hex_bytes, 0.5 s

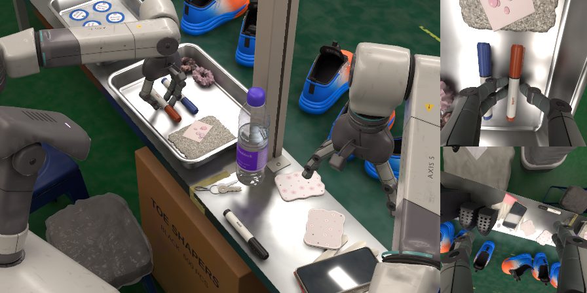R 223 871 757, 0 100 0, -81 0 59, 126, tips 0 -75 146, 12 74 147, -12 74 147. L -112 1159 1271, 0 100 0, -80 0 -60, 19, tips 0 19 145, 12 -17 147, -12 -17 147. Camera 1182, 1 72 70, 100 -2 0

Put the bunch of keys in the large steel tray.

8008008008008008000008008008008008008008008008008047F9788800800800CED8008008008007E37FC800800800
